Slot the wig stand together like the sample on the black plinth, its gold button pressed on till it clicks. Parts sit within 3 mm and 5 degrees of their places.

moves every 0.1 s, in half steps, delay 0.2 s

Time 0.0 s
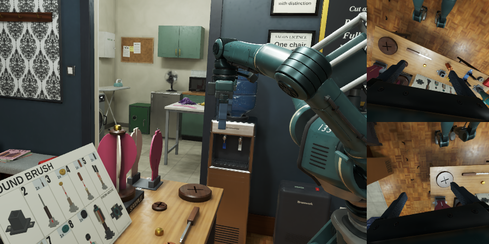C511 R546544571499600500493500400110e617506592 L526543469501600499493499400110e555501401

hold
R500496500 L500496500
R500486500e500486500 L500486500e500486500
R500472500e500472500 L500472500e500470500
R500460500e500460500 L500460500e500460500
R500450500e499454497 L500450500e501456503
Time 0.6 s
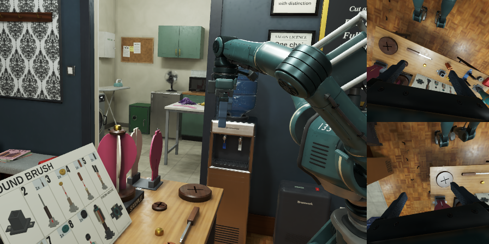C511 R546540571499600500493500400110e617503591 L526540469501600499493499400110e556498401

R500448500e499454497 L500448500e501456503
R500454500e500456500 L500454500e500458500
R500458500e500456500 L500458500e500458500
R500458500e500456500 L500458500e500456500
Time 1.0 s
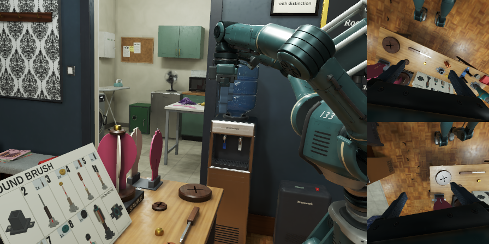C511 R546530571499600500493500400110e616493591 L526530468501600500493500400110e556489401

R500458500e500458500 L500458500e500456500
R500458500e500458500 L500458500e500458500
R500460500e500460500 L500460500e500458500
R500460500e500458500 L500460500e500458500
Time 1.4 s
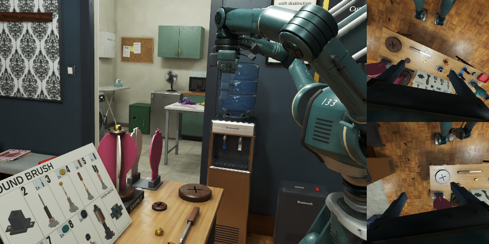C511 R546521571499600500493500400110e616484591 L526521469501600499493500400110e556480401

R500458500e500458500 L500458500e500458500
R500460500e500458500 L500460500e498460499
R500462500e499460502 L500462500e498460499
R500470500e500464504 L500470500e497460497
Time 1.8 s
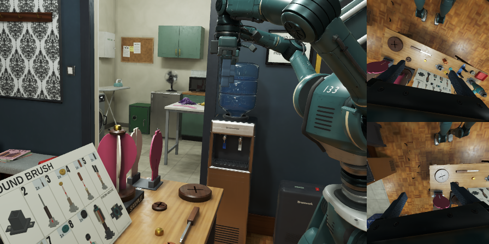C511 R546512571499600500493500400110e617475591 L526512469501600499493499400110e556471401

R500482500e501476503 L500482500e499474497
hold
hold
hold
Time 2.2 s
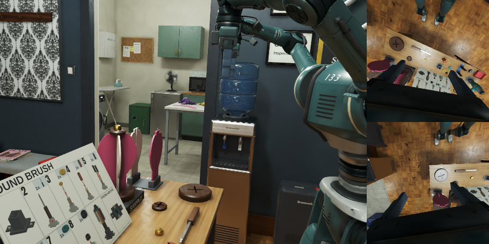C511 R546508571499600500493500400110e617470592 L526508469501600499493499400110e555465401

hold
hold
L500500500 B502501499
B510505496
B521511491
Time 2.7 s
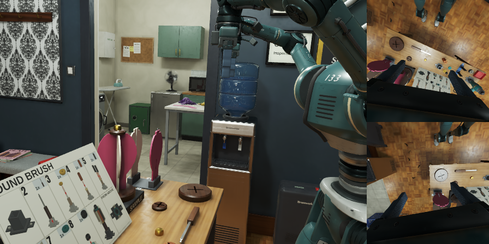C511 R546508571499600500493500400110e617470591 L526508469501600499493499400110e555465401

B533518486
R493502497 B542523482
B549526478
B554528476
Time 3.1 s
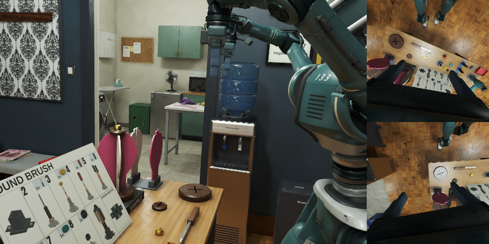C511 R535508568499600500489500401110e608470586 L511508466500600499489499401110e540465398

B558530475
B559531474
B557529475
B552527477
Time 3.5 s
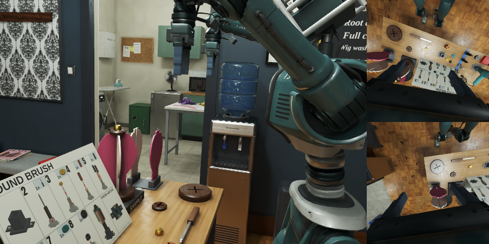C511 R519508565499600500482500402110e592470577 L488508465501600499482499402110e510465394

B546524480
B538520483
B528515487
B518510492
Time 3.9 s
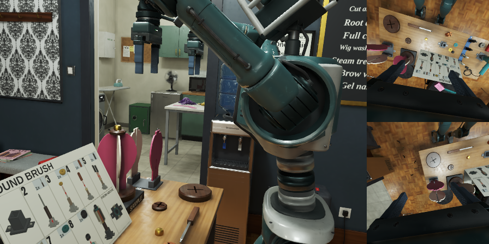C511 R504508563500600500476500403110e578470571 L467508465501600499476500403110e484465393

hold
hold
hold
hold
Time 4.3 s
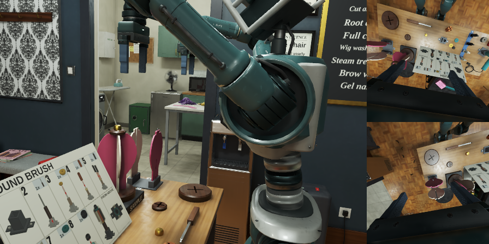C511 R500508562499600500475500403110e574470569 L462508465501600499475500403110e479466393

hold
hold
hold
hold
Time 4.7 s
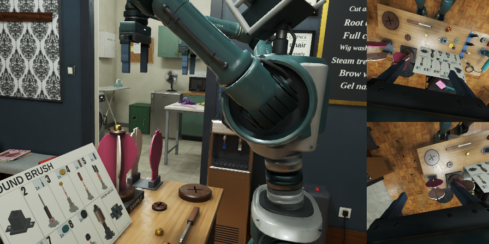C511 R501508562499600500475500403110e574470569 L463508465501600499475499403110e479465393

hold
R500500504499504502500
R505498513498508504500
R507498523496514505500
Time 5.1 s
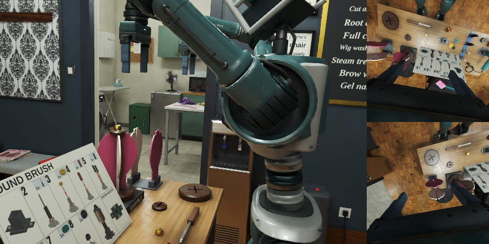C511 R501508562499600500474500403110e575470569 L463508465501600499475500403110e479465393

R510500531493520506500
R513500539492526507500e526520510
R515502544491528511500e533526511
R517506550488532512500e534534513
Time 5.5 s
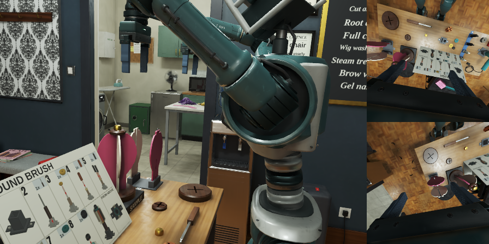C511 R503508569494600496461494408110e578474571 L463508465501600499475500403110e479465393

R519512555484538510500e532542517
R520518558482540511500e531550519
R517526559480542511500e528558520
R514534555476544509500e522562519
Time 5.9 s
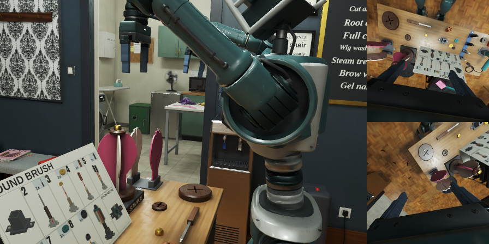C511 R507511582481597486437478426110e585483575 L463508465501600499475500403110e479465393

R509542553472544507500e516566518
R502552547469542505500
R492560541467540505500e495576520
R480564530469538501500e485580519
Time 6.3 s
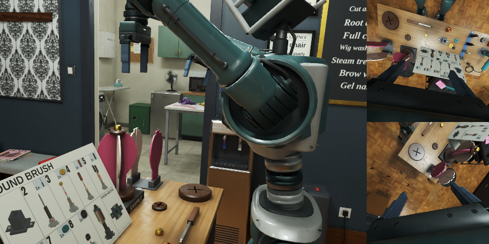C511 R509519591471593475421463452110e589497579 L463508465501600499475500403110e479466393

R465566519468536498500e471576520
R451566506468532494500e458572514
R439564494468528492500e446566513
R427558482470524488500e434556509
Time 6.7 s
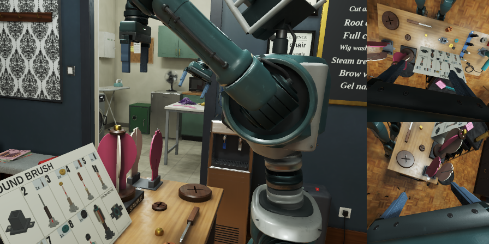C511 R502532596464585462412455484110e583513582 L463508465500600499475500403110e479465393

R417548470475520488500e422544506
R410536461480516486500e418530502
R405526452484514482500e407518497
R403516447489512480500e405504491
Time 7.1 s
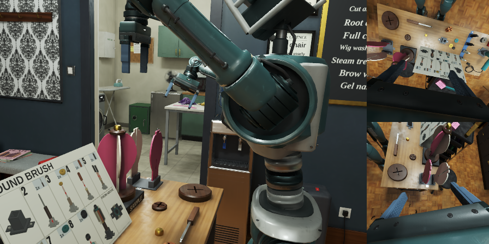C511 R486543591464579451408462507110e568523584 L463508465500600499475499403110e479465393

R405508443496510480500e405492487
R410500443503508479500e405482481
R418496443510506478500e410472476
R429496450514506478500e418462473
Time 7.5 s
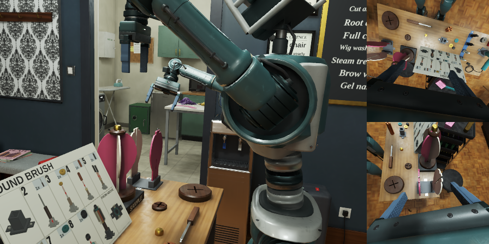C511 R465545579473582449404478515110e547522581 L463508465500600499475499403110e479465393

R440494459521506479500e427456471
R453494472524506480500e437454469 Le500498500
R463492481526504481500e447456467
R472490489527506484500e454454470
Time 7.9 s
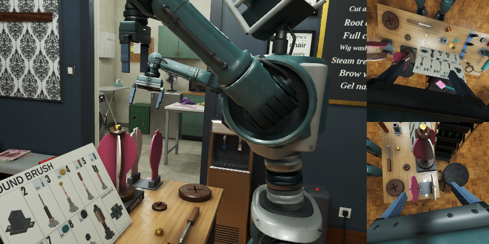C511 R452544570486591462402492517110e531514575 L463508465500600499475499403110e479465393

R476484495528506487500e463456470
R481482502527506488500e465460471
R485480504525506489500e476464471
R489478506523506493500e480468477
